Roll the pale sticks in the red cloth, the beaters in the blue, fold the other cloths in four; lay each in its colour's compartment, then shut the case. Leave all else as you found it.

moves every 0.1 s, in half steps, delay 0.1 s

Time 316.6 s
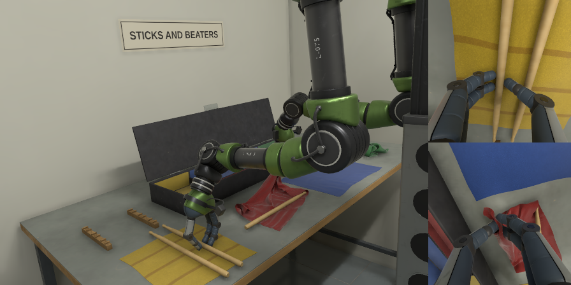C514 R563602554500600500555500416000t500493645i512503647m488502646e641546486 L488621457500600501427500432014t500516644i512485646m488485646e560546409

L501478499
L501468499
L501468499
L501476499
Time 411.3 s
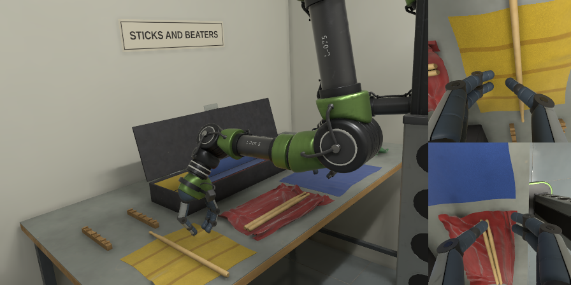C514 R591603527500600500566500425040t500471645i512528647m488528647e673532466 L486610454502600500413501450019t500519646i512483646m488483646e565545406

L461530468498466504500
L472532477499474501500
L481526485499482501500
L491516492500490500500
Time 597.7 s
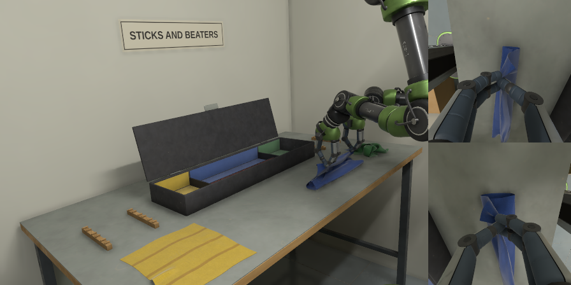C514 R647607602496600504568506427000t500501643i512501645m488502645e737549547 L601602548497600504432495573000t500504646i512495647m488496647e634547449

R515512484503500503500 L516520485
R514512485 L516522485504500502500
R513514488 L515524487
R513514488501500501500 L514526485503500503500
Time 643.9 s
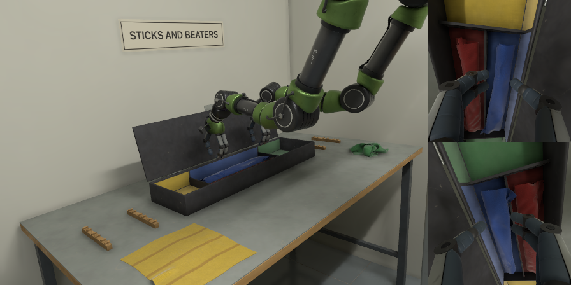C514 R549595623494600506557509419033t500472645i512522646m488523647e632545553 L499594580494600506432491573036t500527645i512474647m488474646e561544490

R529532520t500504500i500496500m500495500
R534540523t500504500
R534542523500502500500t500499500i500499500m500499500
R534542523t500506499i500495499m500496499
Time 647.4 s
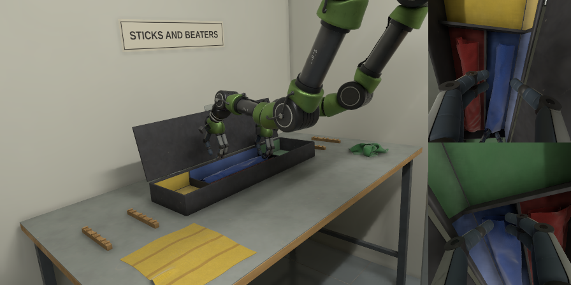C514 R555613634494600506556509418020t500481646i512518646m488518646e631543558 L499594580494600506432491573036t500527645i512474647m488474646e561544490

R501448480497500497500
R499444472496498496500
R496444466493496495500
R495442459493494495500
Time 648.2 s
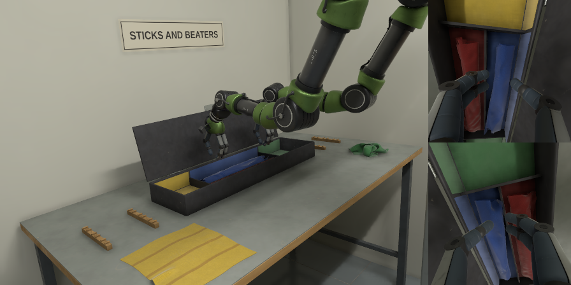C514 R555596623499600501560502420020t500481646i512518646m488518646e633545554 L499594580494600506432491573036t500527645i512474647m488474646e561544490

hold
hold
hold
R508498482t500496500i500505500m500504500 L511498485499500499500t500503500i500497500m500497500
R514496461500498500500t500489500i500511500m500511500 L522496467497498497500
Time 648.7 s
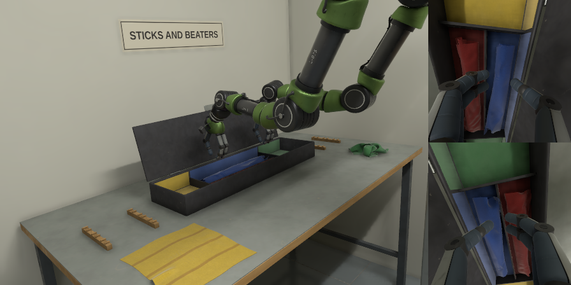C514 R554594622500600500561500421020t500481646i512518646m488518646e633545553 L499594580494600506432491573036t500527645i512474647m488474646e561544490

R524494433500494500500 L539494441496498496500
R529490413500492500500 L551490425496496496500
R534490400500490500500 L559490413495496494500
R535490394500490500500 L562490410495496494500
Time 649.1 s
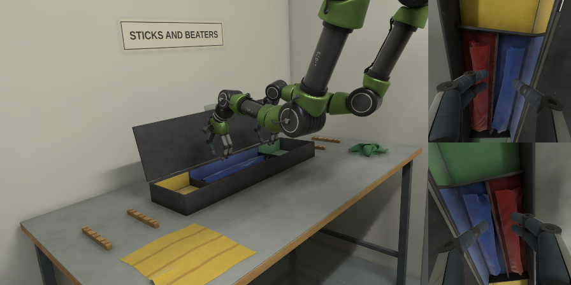C514 R558593611500600500563500422040t500471646i512528646m488528647e640550545 L506593570496600504431494572042t500530645i512471647m488471646e567549481

R536492396500490500500 L561492409493498495500
R533496396500492500500 L559496410493498495500
R533502396499494499500 L558500409
R532506397 L557506407497500497500
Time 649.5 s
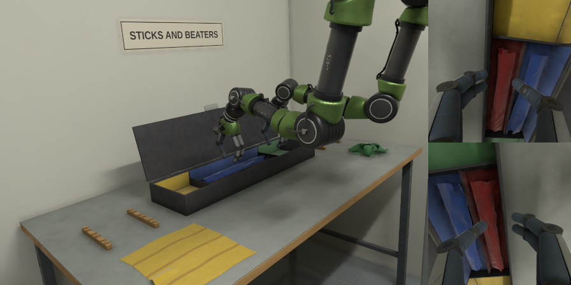C514 R563592595500600501567501426041t500470646i512528646m488529647e648553537 L515592557498600501430498571042t500530645i512471647m488471646e573553471

R530510396497498500500 L557510407
R530512396 L555512406499502499500
R529514394 L557514407
R529516397 L557516407499502499500
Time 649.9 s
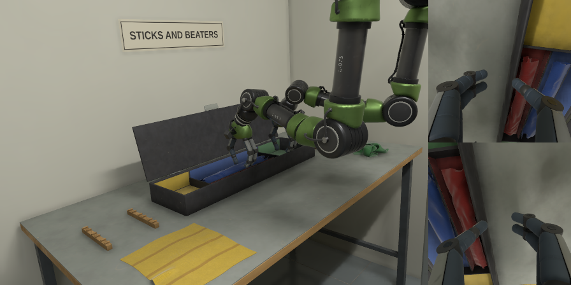C514 R568593577500600500568500427042t500470646i512528646m488529647e658555530 L525593541499600501430499571042t500530645i512471647m488471646e582555456

R529516397 L555516408
R529516397 L554516407499502499500
R529514397 L554514407
R527514398 L554514410500502500500
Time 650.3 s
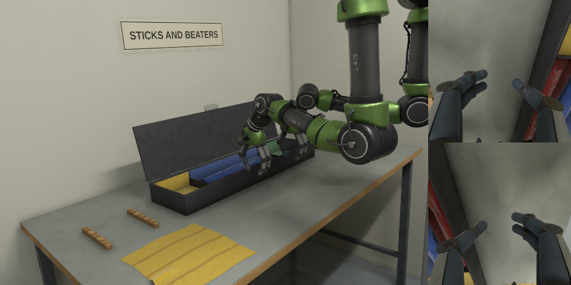C514 R573596560500600500568500427042t500470646i512528646m488529647e668556526 L534596525500600500430500572042t500530645i512471647m488471646e592555441

R525512414 L547512424500502500500
R520510432 L538510440
R512506460 L522506464
hold
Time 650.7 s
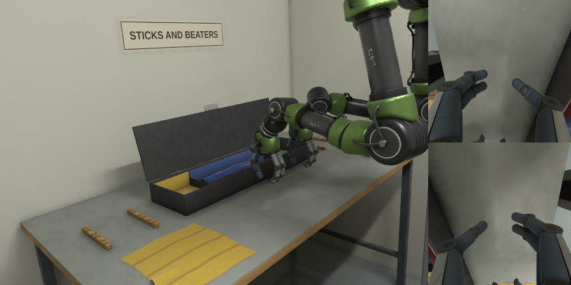C514 R578598544500600500568501427042t500470646i512528646m488529647e675555526 L542598511500600500431500573042t500530645i512471647m488471646e601551427

hold
hold
hold
hold
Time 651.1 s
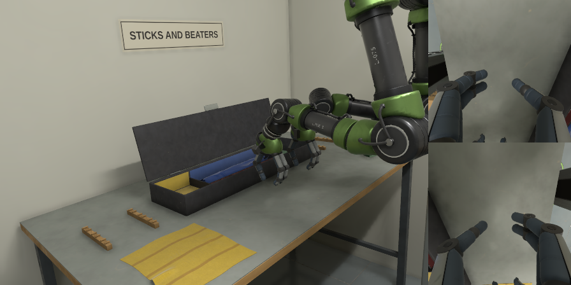C514 R578599542500600500568500427042t500470646i512528646m488529647e676555526 L543599510500600500431500573042t500530645i512471647m488471646e603550425

B500502500
B500508500
B500516500
B500525500
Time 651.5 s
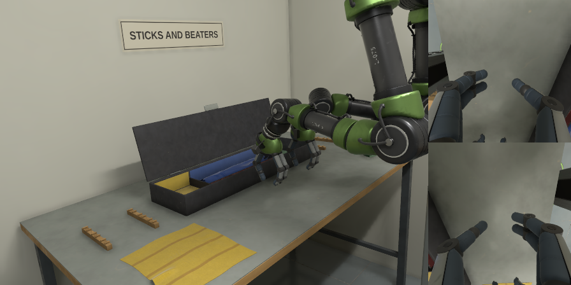C514 R578599541500600499568500427042t500470646i512528646m488529647e675555525 L543599509500600500431500573042t500530645i512471647m488471646e602550424

B500534500
B500542500
L498500494 B499549500
B499555500
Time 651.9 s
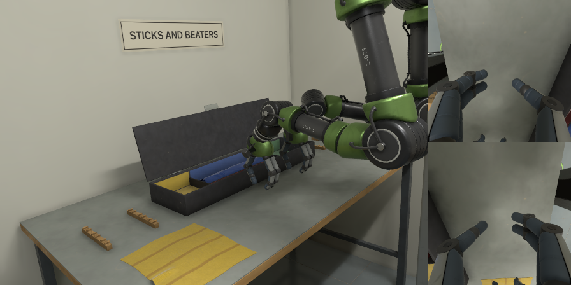C514 R566599531500600499568500427042t500470646i512528646m488529647e662555513 L531599498500600500431500573042t500530645i512471647m488471646e589550412

B499560500
B500564500
B500567501
B500569501
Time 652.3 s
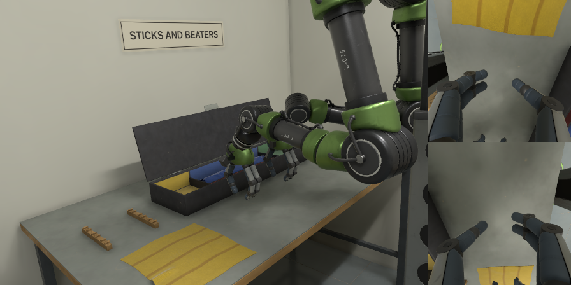C514 R551599516500600499568500427042t500470646i512528646m488529647e648555500 L516599483500600500431500573042t500530645i512471647m488471646e575550399

B499570500
B499571500
B499569500
B500566500
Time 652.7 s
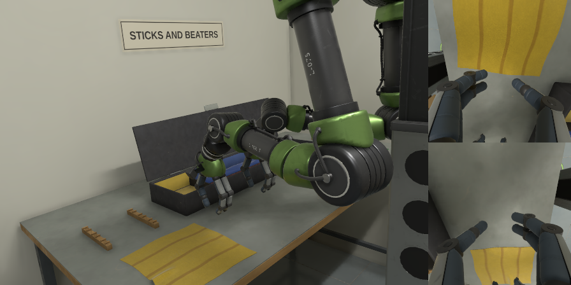C514 R529599496500600500568500427042t500470646i512528646m488529647e627555480 L495599463500600500431500573042t500530645i512471647m488471646e554550379

B500563500
B500558500
B499552500
B500546500
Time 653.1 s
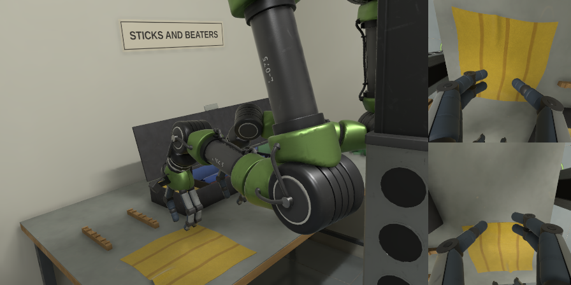C514 R508599476500600500568500427042t500470646i512528646m488529647e604555458 L473599443500600500431500573042t500530645i512471647m488471646e531550357

B500539500
B500531500
B499522500
B500513500
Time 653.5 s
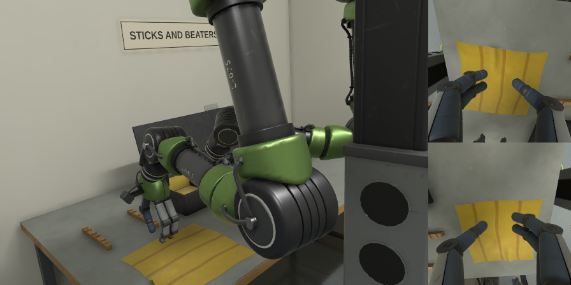C514 R497599465500600500568500427042t500470646i512528646m488529647e594555449 L462599432500600500431500573042t500530645i512471647m488471646e521550348

hold
hold
hold
hold
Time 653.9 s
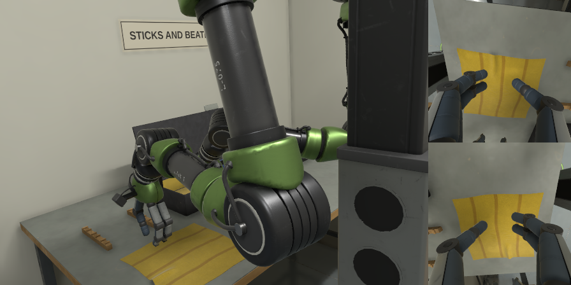C514 R496599464500600500568500427042t500470646i512528646m488529647e594555448 L461599431500600500431500573042t500530645i512471647m488471646e520550347

hold
R500510497 L499510499
R500524500 L500524500
R501542501 L500542503
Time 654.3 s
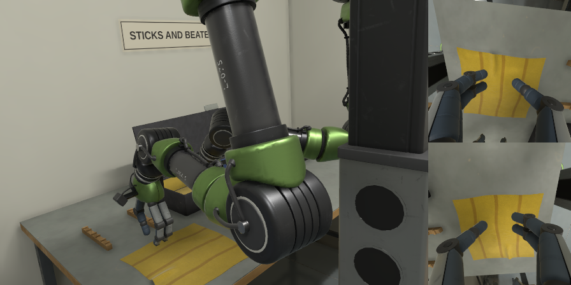C514 R496600464500600500568500427042t500470646i512528646m488529647e594555448 L461599431500600500431500573042t500530645i512471647m488471646e520550347

R500554503 L500554503
R500562503 L500562503
R500564503 L500564503
R499560501 L500562503
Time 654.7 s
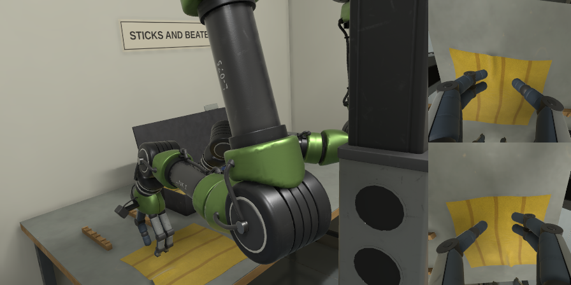C514 R496609465500600500568500427042t500470646i512528646m488529647e594555448 L461609432500600500431500573042t500530645i512471647m488471646e520550348

R500552500 L499554501
R500540500 L500542500
R503530500501500499500 L500530500501502501500
R503522500 L501522501
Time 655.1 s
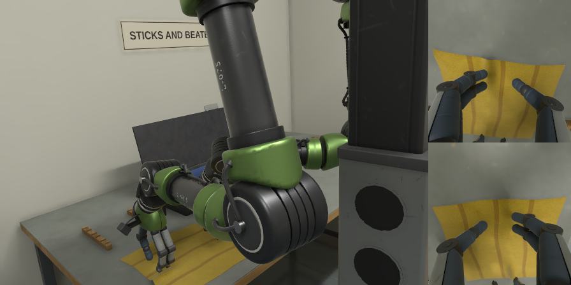C514 R495618465500600500568500427042t500470646i512528646m488529647e593555448 L460618432500600500431500573042t500530645i512471647m488471646e520551348

R501520499 L501520499
R501516499 L500516500
R501514499 L501514499
hold
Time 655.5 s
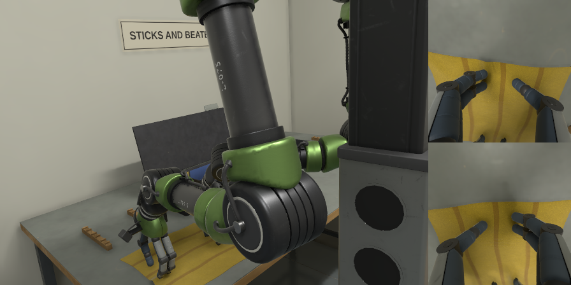C514 R495621465501600500568500427042t500470646i512528646m488529647e593555448 L460621432500600500432500573042t500530645i512471647m488471646e519551349

hold
hold
R501504499500500500500t500505500i500496500m500495500 Lt500496500i500504500m500504500
hold
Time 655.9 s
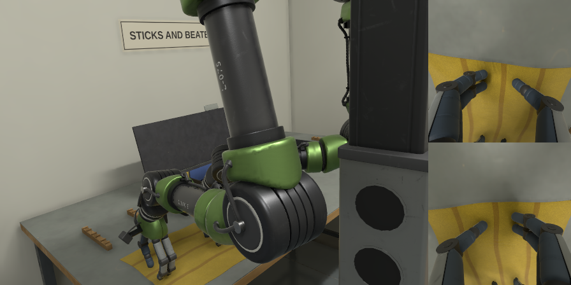C514 R495622465500600500568500427040t500471646i512528646m488528646e593555448 L460622433500600500432500573041t500530645i512471646m488472646e519551349

Rt500505500i500496500 Lt500496500
Rt500505500i500496500m500496500 Lt500496500i500504500m500504500
Rt500505500i500496500m500496500 Lt500496500i500504500m500504500
Rt500505500i500496500m500496500 Lt500496500
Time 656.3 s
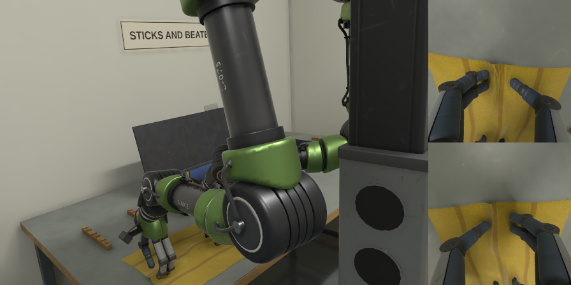C514 R495622465500600500568500427031t500476645i512524646m488524646e593555448 L460622433500600500432500573033t500526645i512475646m488476646e519551349

Rt500505500i500496500m500496500 Lt500496500i500504500m500504500
Rt500505500i500496500m500496500 Lt500496501i500504501m500504501
R503502500t500505500i500496500m500496500 Lt500496501
Rt500504500i500496500m500496500 Lt500496500i500504500m500504500
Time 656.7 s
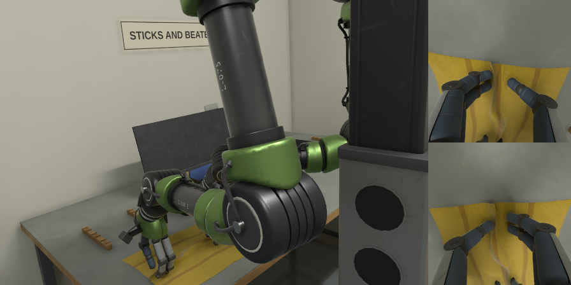C514 R495622465500600500568500427019t500482645i512519646m488519646e593555448 L460621433500600500432499573024t500521646i512480647m488480647e519551349

Rt500504500i500496500m500496500 Lt500494500i500505500m500505500
Rt500504500i500496500m500496500 Lt500494500i500505500m500505500
Rt500504500i500496500m500496500 Lt500495500i500504500m500505500
Rt500504500i500496500m500496500 Lt500495500i500505500m500505500
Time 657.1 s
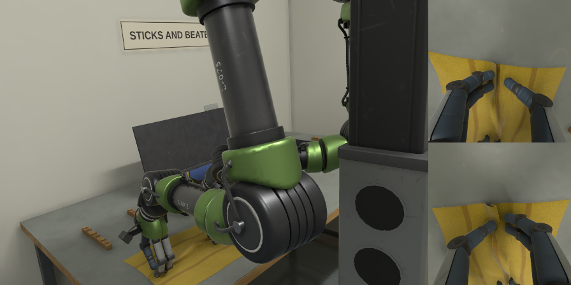C514 R495622465500600500568500427012t500486645i512515646m488515646e593555448 L460621433500600501432499573014t500515646i512484646m488484647e519551349

Rt500504500i500496500m500496500 Lt500495500i500505500m500505500
Rt500504500i500496500m500496500 Lt500495500m500505500
Rt500504500i500496500m500496500 Lt500495500i500505500m500505500
Rt500504500i500496500m500496500 Lt500495500i500505500m500505500
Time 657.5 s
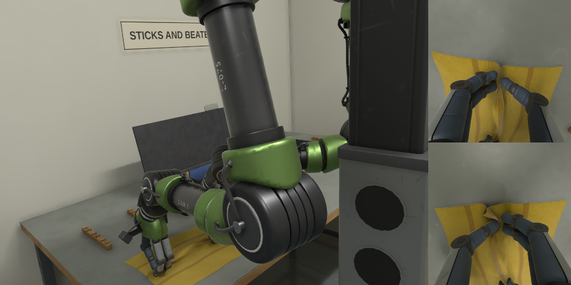C514 R495622465500600500568500427002t500491645i512510646m488511646e593555448 L460621433500600501432499573002t500509645i512489646m488490647e519551349

Rt500504500i500496500m500496500 Lt500495500m500505500
Rt500505500i500495500m500495500 Lt500499500i500505500m500505500
Rt500500499i500495500m500495500 Li500506499m500506499
Ri500494500m500494500 Lt500500499i500507499m500507499
Rt500500499i500493499m500493499 Lt500492497i500505498m500506498
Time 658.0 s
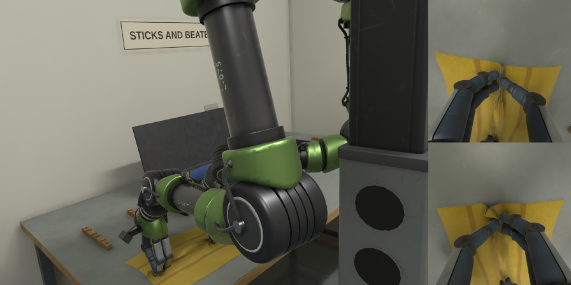C514 R495621465500600500568500427000t500491646i512507647m488508647e593555448 L461621433500600500432499573000t500509646i512492647m488494648e519551349

Ri500494499m500493499 Lt500481491i500513494m500513493
Rt500507497i500494497m500494497 Lt500471483i500520489m500520488
Rt500519491i500486493m500486493 Lt500470481i500522487m500523486
Rt500528484i500479488m500479488 Li500521488m500523487
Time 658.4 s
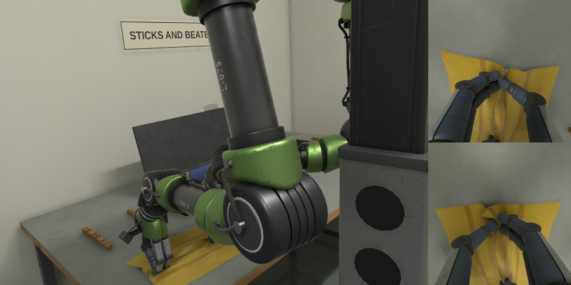C514 R495621465500600500568500427000t500489646i512504647m488505647e593555448 L460622433500600500432499573000t500507645i512494646m488495647e519551349

R503504500t500530482i500477487m500477487
Ri500477487
hold
hold
R504496499 L501496499
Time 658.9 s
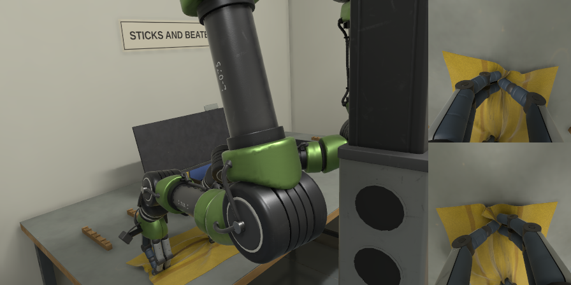C514 R495622465500600500568500427000t500491645i512504647m488503646e593555448 L461622433500600501432499573000t500507645i512494646m488495646e519551349

R504490499 L502490496
R504486499 L503484495
R504482499 L503482495
R506482498 L504482496
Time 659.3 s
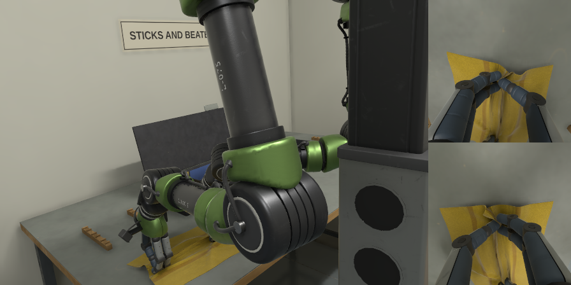C514 R496620465500600500568500427000t500492645i512504647m488503646e593555448 L461620432500600500432500573000t500506645i512495646m488495646e520551348

R504482496 L503482497
R503486497
L501494499
L501498499
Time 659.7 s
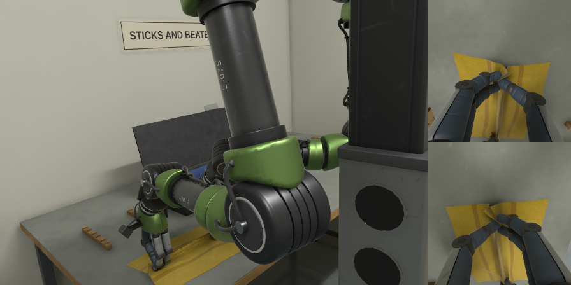C514 R496617464500600500568500427000t500492645i512504647m488503646e594555448 L461617432500600500432500573000t500506645i512495646m488495646e520550348

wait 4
R501500501
hold
hold
hold
R503492500 L501490499
R503482497 L503480497
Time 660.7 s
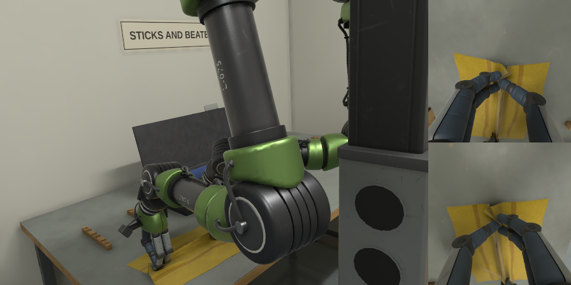C514 R496617464500600500568500427000t500492645i512504647m488503646e594555448 L461617432500600500432500573000t500506645i512495646m488495646e520550347

R504470496 L504468496
R504460496 L504460496
R506454495 L505454493
R509450492 L508452491
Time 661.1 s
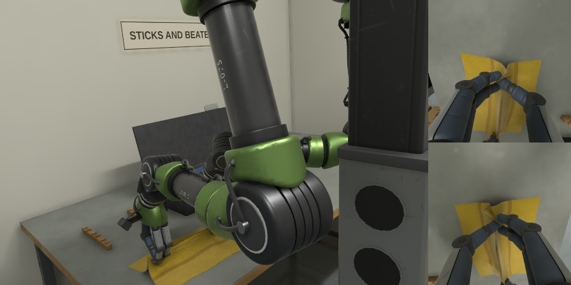C514 R496612464500600500568500427000t500492645i512504647m488503646e594555448 L462612431500600500432500573000t500506645i512495646m488495646e521550347

R512452489 L511452488
R515454487 L512452487
R516456485 L515454484
R517456483 L517456483
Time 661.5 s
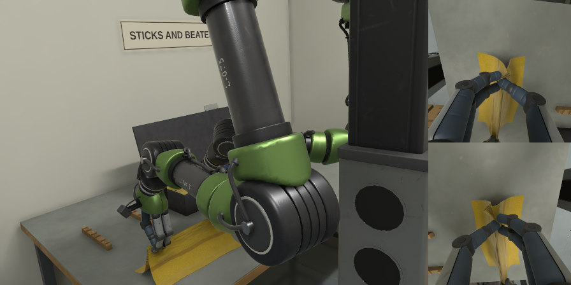C514 R498603462500600500568500427000t500492645i512504647m488503646e596555448 L463603429500600500432500573000t500506645i512495646m488495646e522549344

R517456483 L517456483
R517456483 L517456483
R516456485 L515456481
R516456485 L517456483
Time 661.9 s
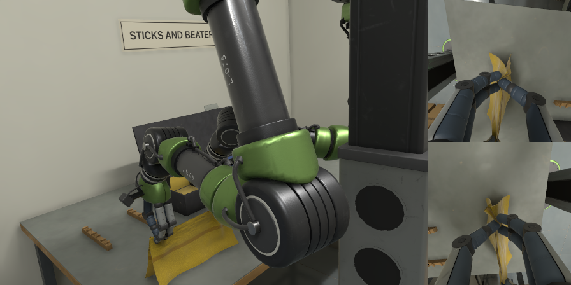C514 R501595459500600500568500427000t500492645i512504647m488503646e598554449 L466595426500600501432499573000t500506645i512495646m488495646e524547340

R515462487 L514462485
R512472489 L511472488
R507484493 L506484492
hold
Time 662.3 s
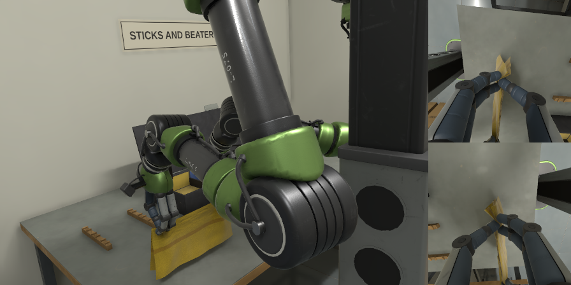C514 R503590457500600500568500427000t500492645i512504647m488503646e599554449 L468590424500600500432500573000t500506645i512495646m488495646e525546338

hold
hold
hold
hold
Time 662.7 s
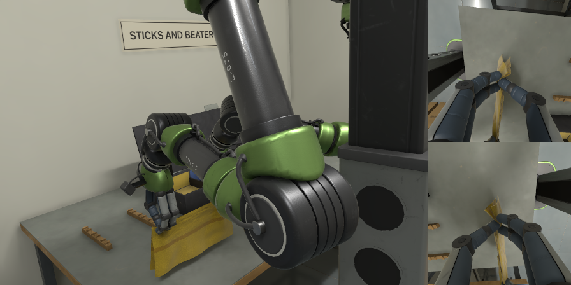C514 R503590457500600500568500427000t500492645i512504647m488503646e599554449 L468590424500600500432500573000t500506645i512495646m488495646e525546338

hold
hold
hold
hold
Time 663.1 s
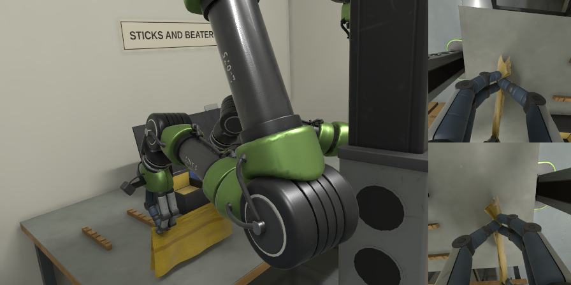C514 R503590457500600500568500427000t500492645i512504647m488503646e598554449 L468590424500600500432500573000t500506645i512495646m488495646e525546338

hold
L501498499
hold
hold
hold
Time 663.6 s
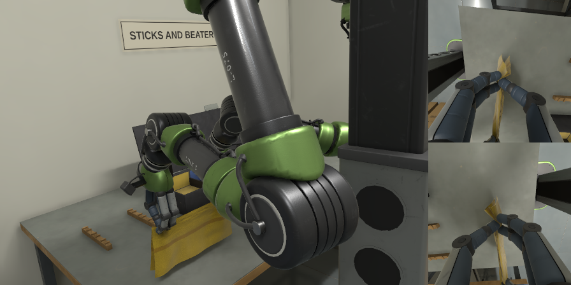C514 R503590457500600500568500427000t500492645i512504647m488503646e598554449 L468590424500600500432500573000t500506645i512495646m488495646e525546338

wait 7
R500504503 L497504503
R497510505 L494512505
R492520509 L491520511
R488526513 L488526513
R486532518 L486530515
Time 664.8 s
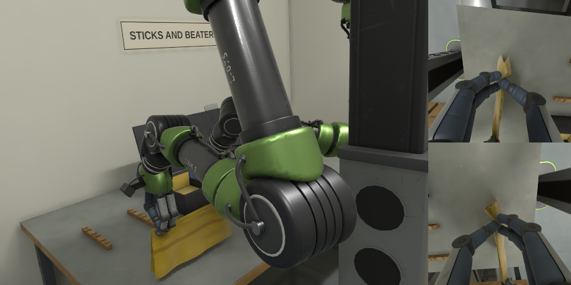C514 R502592458500600500568500427000t500492645i512504647m488503646e598555449 L467592425500600500432500573000t500506645i512495646m488495646e524547340

R485530519 L483530517
R483530520 L482530519
R482528522 L479528521
R480528523 L479528521
